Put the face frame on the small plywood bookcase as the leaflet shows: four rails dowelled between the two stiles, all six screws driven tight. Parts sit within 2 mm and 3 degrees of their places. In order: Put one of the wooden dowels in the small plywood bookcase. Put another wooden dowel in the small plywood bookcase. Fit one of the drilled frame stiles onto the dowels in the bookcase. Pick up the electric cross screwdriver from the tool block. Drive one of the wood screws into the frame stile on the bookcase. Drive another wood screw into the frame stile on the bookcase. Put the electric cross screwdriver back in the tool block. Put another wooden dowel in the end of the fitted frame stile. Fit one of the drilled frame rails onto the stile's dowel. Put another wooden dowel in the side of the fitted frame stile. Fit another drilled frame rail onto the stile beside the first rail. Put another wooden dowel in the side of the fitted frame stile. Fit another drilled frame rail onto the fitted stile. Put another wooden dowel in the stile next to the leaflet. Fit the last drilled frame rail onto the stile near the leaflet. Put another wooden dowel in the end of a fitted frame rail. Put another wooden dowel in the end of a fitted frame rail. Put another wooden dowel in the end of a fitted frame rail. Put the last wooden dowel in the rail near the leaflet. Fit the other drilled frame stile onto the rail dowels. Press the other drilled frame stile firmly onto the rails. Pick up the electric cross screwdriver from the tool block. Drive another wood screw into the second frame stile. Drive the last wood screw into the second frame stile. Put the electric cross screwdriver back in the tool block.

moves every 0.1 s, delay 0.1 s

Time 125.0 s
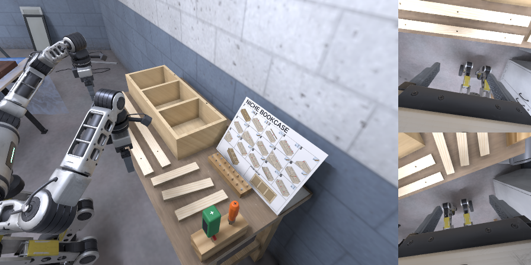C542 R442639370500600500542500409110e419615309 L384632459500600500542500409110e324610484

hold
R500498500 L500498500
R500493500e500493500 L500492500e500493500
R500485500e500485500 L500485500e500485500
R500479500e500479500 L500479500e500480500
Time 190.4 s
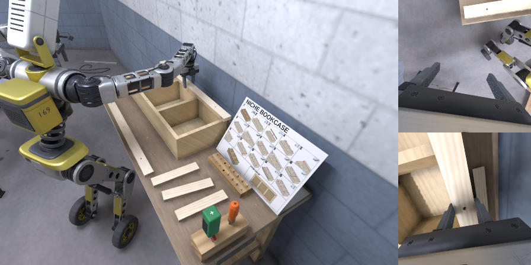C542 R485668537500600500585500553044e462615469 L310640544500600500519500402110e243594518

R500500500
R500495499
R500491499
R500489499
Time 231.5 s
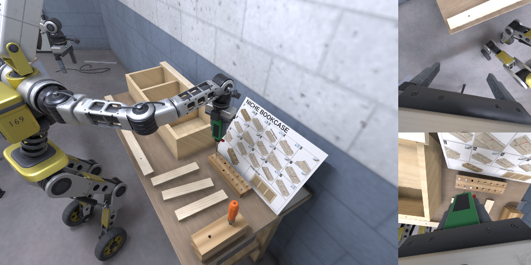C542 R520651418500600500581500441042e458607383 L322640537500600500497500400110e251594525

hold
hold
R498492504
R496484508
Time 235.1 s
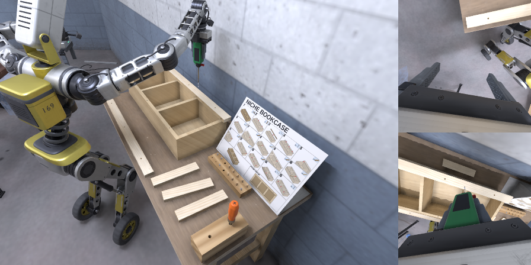C542 R498615519499600500590501457042e467590461 L314640551500600500516500401110e247594527

B501500544
L501500500 B500500528
hold
R501499498 L501500500
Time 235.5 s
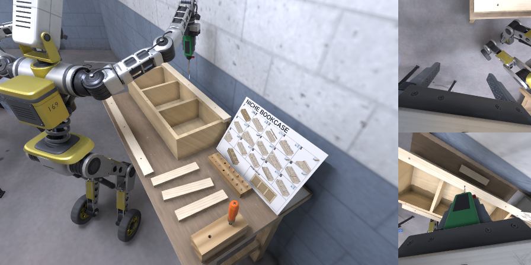C542 R485615540500600500595500470042e463590478 L300640546501600500529500404110e236594513

L501500500
hold
hold
R500503499
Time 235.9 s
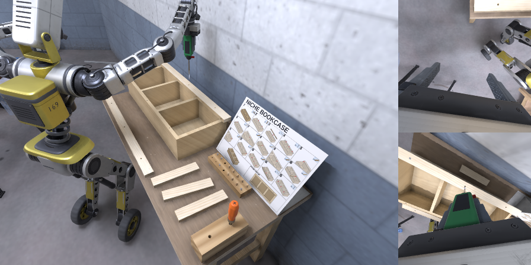C542 R486615539500600500595500469042e464590477 L300640546500600500529500404110e237594513

R500507499
R500508499
R499507499
hold
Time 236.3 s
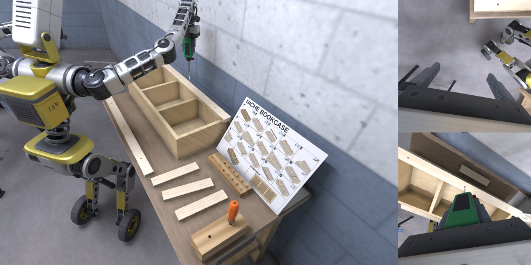C542 R486617539500600500595500469042e465592476 L300640546500600500529500404110e237594513

hold
R500499500
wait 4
R500499499
hold
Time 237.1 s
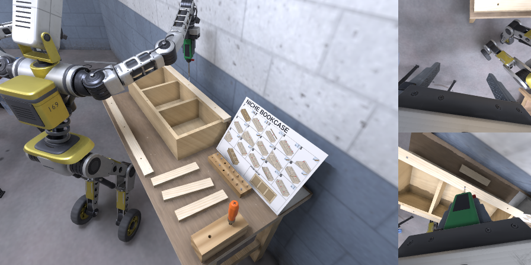C542 R486619539500600500595500469042e465593476 L300640546500600500529500404110e236594513

hold
hold
R499501499
R499504498
R499507497
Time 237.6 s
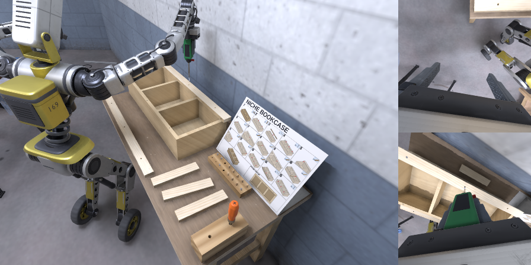C542 R486619538500600500595500469042e466593475 L300640546500600500529500404110e236594513

R499508497
R499507498
R499506499
R500504499
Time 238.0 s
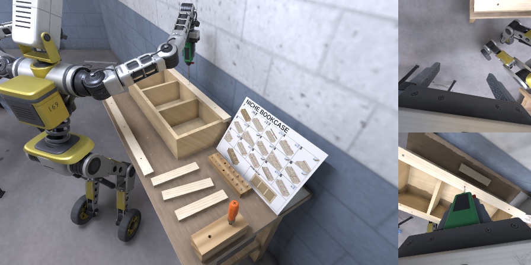C542 R486623537500600500595500469042e468596473 L300640546500600500529500404110e236594513

R500502499
R500501500
hold
hold
